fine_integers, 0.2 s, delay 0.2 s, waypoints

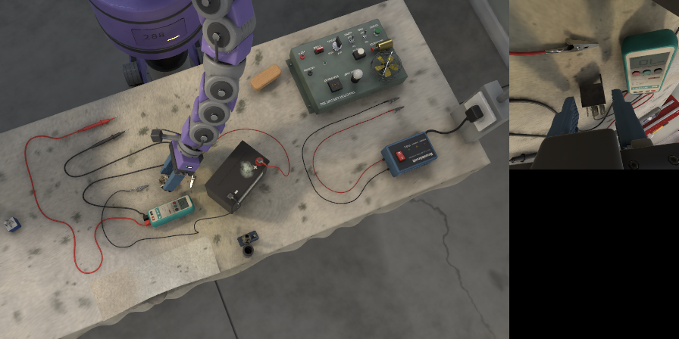R 563 -73 38, 30 -58 -76, 93 -1 37, 43. Camera 907 9 1303, -24 11 -97, 27 96 4
56318,-7317,3814,18372,16140,-2218,4273

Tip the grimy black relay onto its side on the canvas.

56540,-7750,3288,18425,16237,-2282,4273
